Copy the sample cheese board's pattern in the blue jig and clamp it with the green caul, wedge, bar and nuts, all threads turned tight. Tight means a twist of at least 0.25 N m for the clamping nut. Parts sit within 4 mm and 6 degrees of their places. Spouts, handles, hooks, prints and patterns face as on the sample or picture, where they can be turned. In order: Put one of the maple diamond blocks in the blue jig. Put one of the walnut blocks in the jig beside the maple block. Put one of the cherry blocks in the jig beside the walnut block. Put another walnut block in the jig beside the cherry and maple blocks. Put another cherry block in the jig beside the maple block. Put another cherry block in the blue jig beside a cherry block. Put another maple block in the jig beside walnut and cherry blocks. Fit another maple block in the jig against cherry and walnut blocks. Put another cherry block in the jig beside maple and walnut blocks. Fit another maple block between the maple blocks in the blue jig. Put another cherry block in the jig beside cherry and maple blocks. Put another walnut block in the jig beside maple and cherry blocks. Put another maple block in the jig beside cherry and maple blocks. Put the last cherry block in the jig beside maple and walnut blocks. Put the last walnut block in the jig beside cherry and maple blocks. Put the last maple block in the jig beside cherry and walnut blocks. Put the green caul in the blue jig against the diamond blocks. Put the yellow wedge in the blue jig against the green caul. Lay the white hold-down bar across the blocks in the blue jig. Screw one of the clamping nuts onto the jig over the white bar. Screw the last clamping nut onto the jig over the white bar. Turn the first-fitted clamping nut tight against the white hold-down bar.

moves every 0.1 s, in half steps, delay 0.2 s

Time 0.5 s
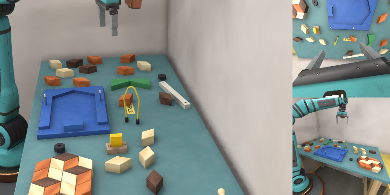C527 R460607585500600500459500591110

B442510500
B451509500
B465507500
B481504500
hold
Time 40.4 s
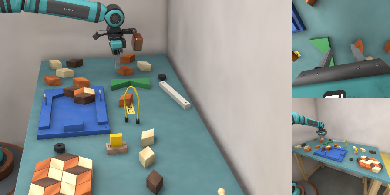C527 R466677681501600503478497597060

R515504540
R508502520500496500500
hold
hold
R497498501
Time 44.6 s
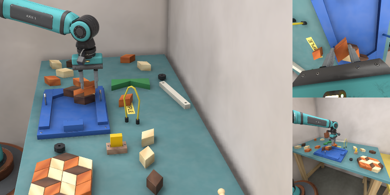C527 R443669601500600500401500487041

hold
hold
hold
R496516501
R495536503500502502500
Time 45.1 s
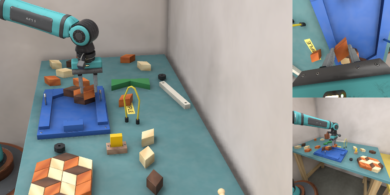C527 R443671600501600500401500484041

R495554503
R497556504
R499548506
R500536510
R500524510
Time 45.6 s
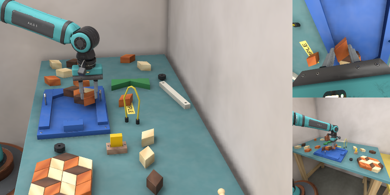C527 R443680600499600500401499485041

R501514508
hold
R498500502500500500510
R498500500500500500506
R498498500
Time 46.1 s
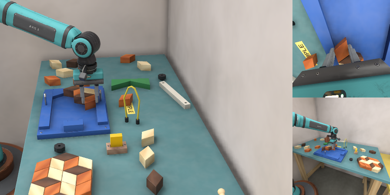C527 R443683601500600500401500485051

hold
hold
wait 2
R498470502
R500438502
R507398505500502498500
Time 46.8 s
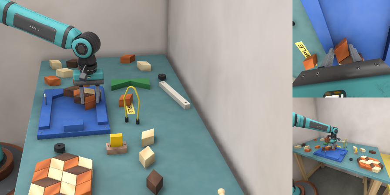C527 R443684601499600500401499485047

R523378511500508500500
R560394529500518500500
R599430546500530500513
R628478557500538500500
R638516561500542500500
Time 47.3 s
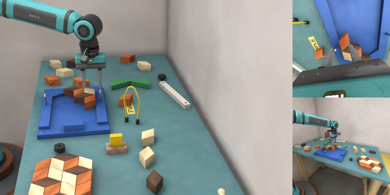C527 R448666603500600500401500490049

R623550555500538500500
R601574547500530498500
R573578534500522498500
R550568526500516498500
R529546516
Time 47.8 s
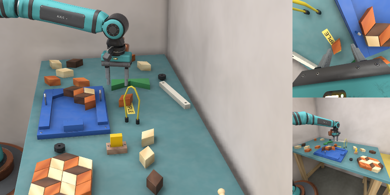C527 R471671613499600500401499514060

R516526509
R507512505
hold
hold
hold
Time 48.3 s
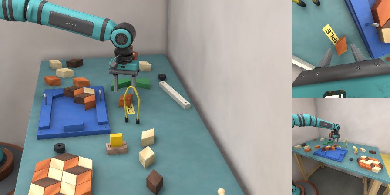C527 R477679616500600500402500519060

R498518502
R499538504502502498500
R501552504
R498550502
R498534500
hold
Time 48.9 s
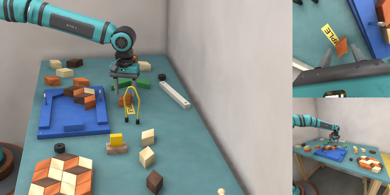C527 R477684616500600500402500520060

hold
R498500500500500500470
hold
hold
hold
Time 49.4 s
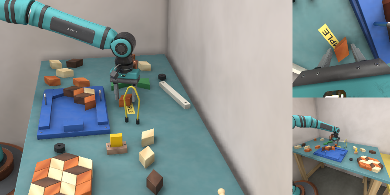C527 R477688616501600500402501520042

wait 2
R489466494500496500500
R476434484500492500500
R451396461500486500500
R425378439500478500500
R403378417498472500500
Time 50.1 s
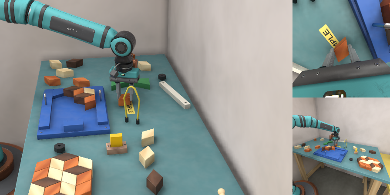C527 R476684615500600500402500518041

R385394405498466500500
R379440398498464500500
R380486399498464502500
R399524415498470502500
R422540435498478502500
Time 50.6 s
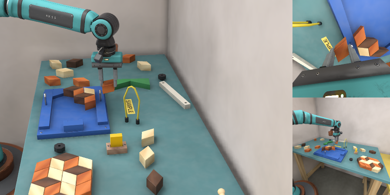C527 R460665601501600500400501501041

R449536460498486500500
R468526476500492500500
R483512490500496500500
hold
R496500499
